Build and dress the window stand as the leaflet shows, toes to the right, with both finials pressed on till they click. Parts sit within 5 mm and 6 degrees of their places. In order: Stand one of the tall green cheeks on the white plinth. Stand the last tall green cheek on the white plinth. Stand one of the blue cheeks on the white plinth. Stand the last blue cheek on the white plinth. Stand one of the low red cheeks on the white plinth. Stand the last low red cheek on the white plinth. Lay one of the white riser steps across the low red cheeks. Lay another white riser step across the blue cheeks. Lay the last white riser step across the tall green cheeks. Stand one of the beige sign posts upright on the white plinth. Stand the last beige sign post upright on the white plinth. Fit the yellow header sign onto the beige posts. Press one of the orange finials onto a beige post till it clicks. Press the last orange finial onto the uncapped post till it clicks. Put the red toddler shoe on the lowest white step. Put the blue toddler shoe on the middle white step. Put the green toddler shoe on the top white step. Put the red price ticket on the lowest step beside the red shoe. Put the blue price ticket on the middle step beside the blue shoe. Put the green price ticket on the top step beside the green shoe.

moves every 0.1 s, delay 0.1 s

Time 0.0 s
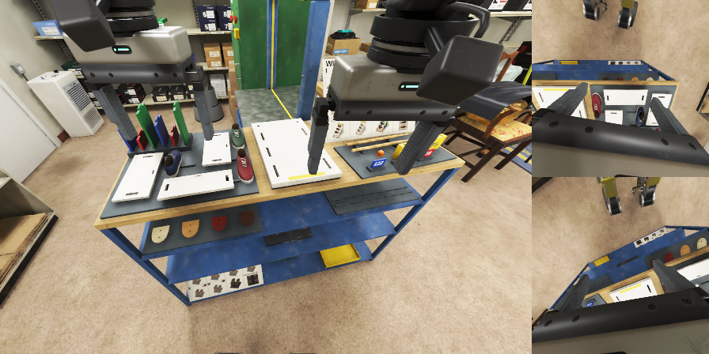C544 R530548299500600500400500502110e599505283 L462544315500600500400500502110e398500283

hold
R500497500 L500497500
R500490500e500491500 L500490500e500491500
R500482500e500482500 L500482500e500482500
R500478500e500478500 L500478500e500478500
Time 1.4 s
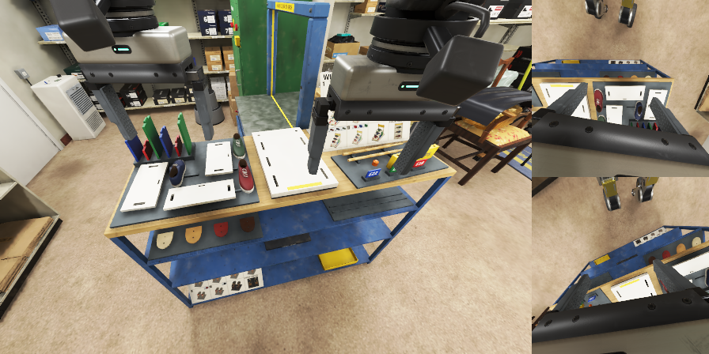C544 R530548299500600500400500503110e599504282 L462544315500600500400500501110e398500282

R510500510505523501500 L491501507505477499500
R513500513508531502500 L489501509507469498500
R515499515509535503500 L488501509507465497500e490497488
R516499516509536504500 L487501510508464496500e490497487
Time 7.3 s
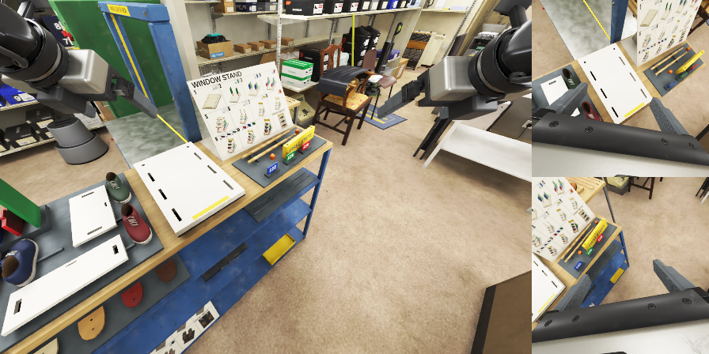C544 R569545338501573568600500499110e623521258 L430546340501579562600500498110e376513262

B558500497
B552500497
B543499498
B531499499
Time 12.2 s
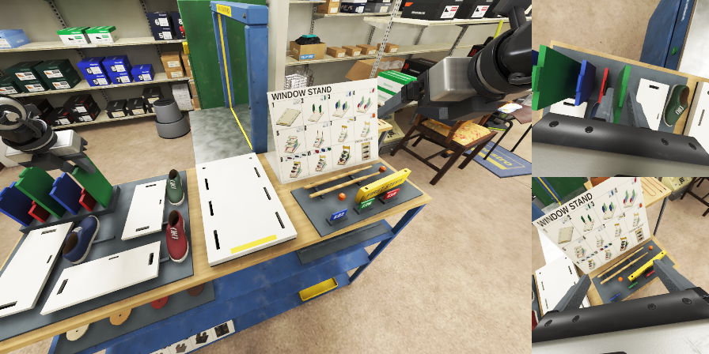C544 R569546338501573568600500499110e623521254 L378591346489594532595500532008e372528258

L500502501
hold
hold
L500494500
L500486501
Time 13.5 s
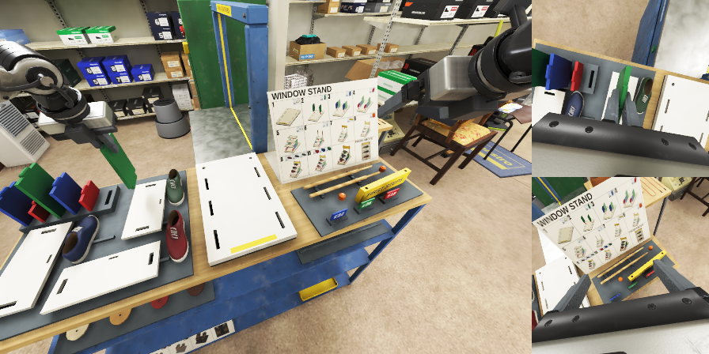C544 R569545338501573568600500499110e623521255 L406575354489594532595500532008e380519272

L560489515
L560494515
L560500516
L560506515e538493532
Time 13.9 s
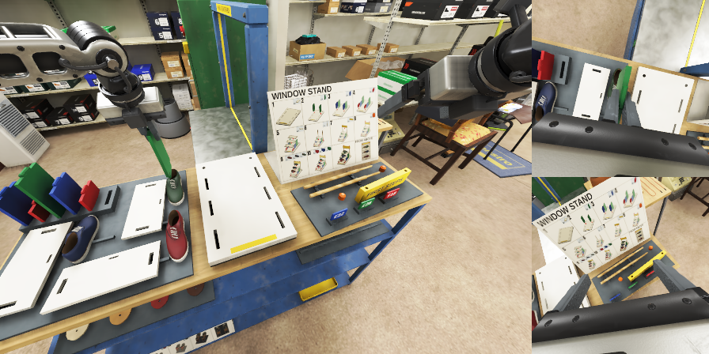C544 R569545338501573568600500499110e623520255 L433572360489594532595501532008e394514287

L560508515e542495531
L560507515e545499529
L561506515e548503526
L560505516e551506523
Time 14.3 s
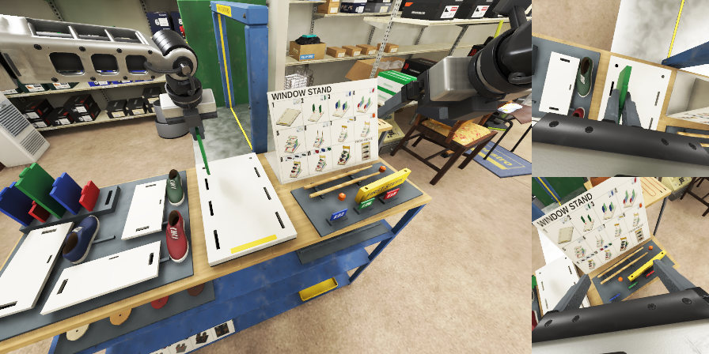C544 R569546338501573568600500499110e623521255 L460576367489594532595501533008e415513299

L560505516e555506519
L559505515e556510515
L551505513e551512510
L540507511
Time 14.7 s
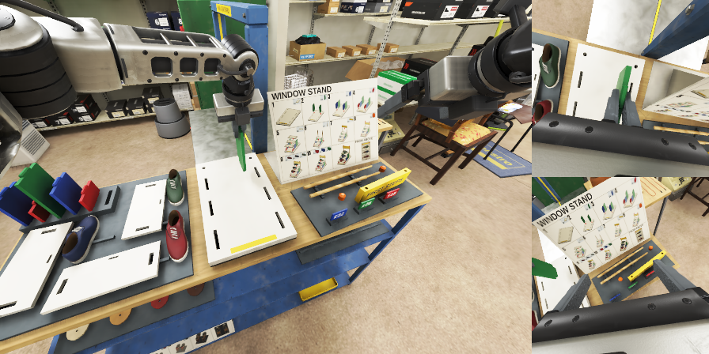C544 R569546338501573568600500499110e623521254 L485578373489594532595501532008e439518306

L524510507
L511514504
L503513502
L500509501
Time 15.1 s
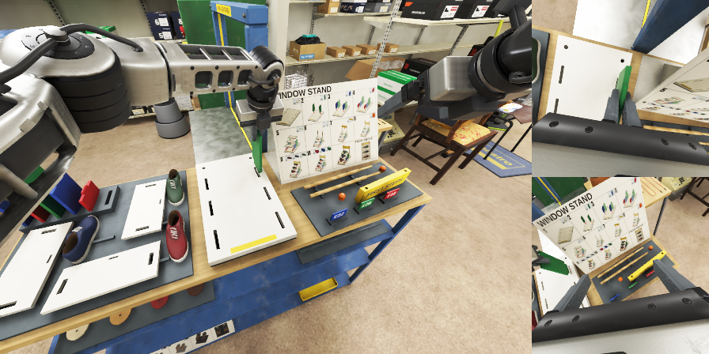C544 R569546338501573568600500499110e623521254 L492583375489594532595500532008e447522307

L499506500
L499503500
L500501500
L500500500
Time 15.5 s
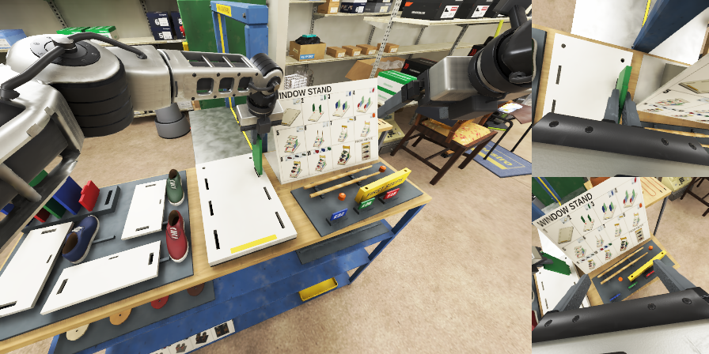C544 R569546338501573568600500499110e623521254 L492585375489594532595500532008e447523307

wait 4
L499500499
hold
L499501500
L499504500
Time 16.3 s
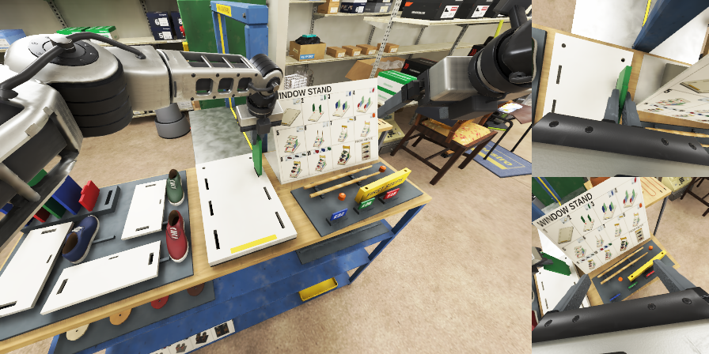C544 R569546338501573568600500499110e623521254 L492585374489594532595500532008e447523307

L499506500
L500505500
L500505500
L500506500
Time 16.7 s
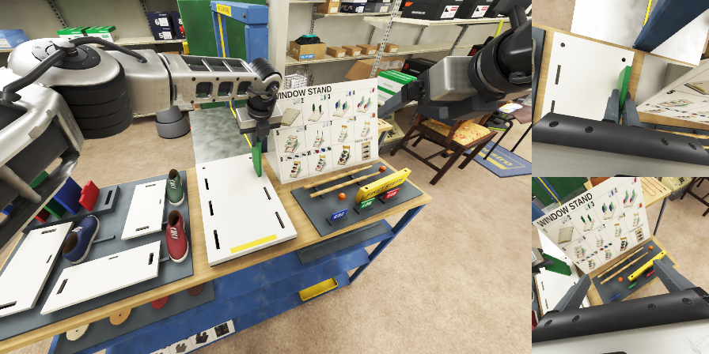C544 R569546338501573568600500499110e623521254 L492588374489594532595500532008e447524307

L500506500
L500506500
L500505500
L500504500
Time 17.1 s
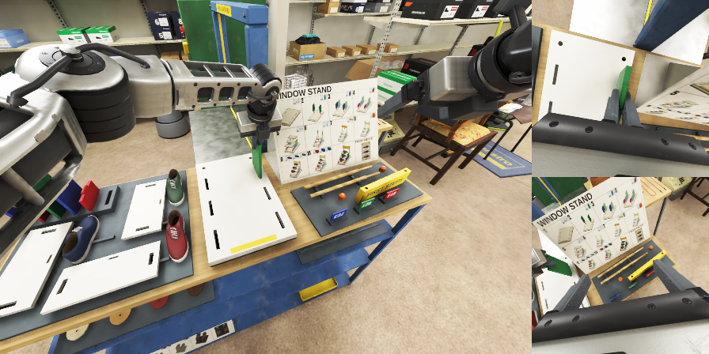C544 R569546338501573568600500499110e623521254 L492590374489594532595500532008e447526307

hold
hold
L500500500500500500512
hold
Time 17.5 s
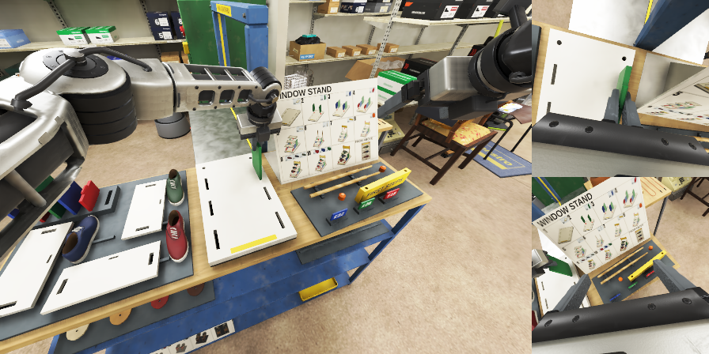C544 R569546338501573568600500499110e623521254 L492591374489594532595500532008e447526307

hold
hold
L500500499
L501494497
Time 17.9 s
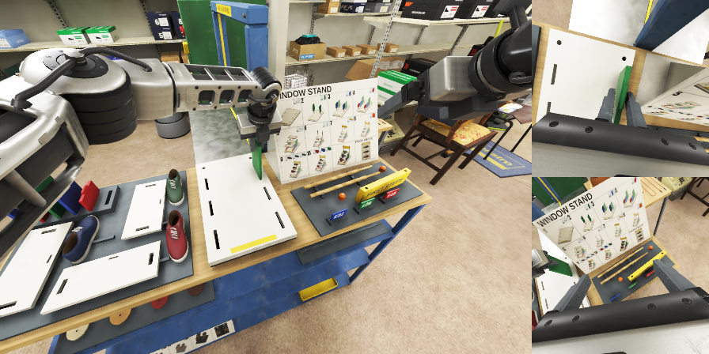C544 R569546338501573568600500499110e623521254 L492591374489594532595500532020e447526307

L502485495
L503478493
L502476492
L494481491
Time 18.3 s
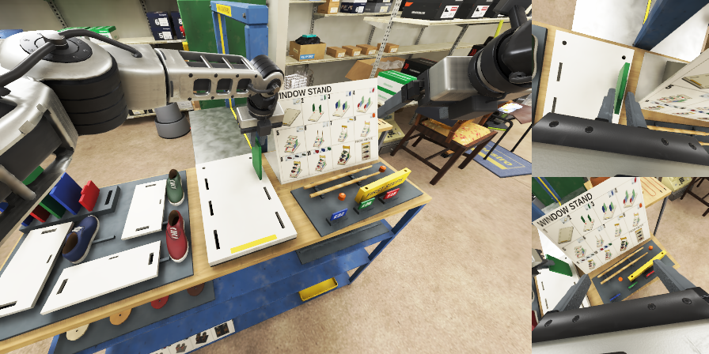C544 R569546338501573568600500499110e623521255 L493583372489594532595500532020e445521307

L482489491498500499505
L465495489497500499500
L451496487496500499500
L443497484495500498500
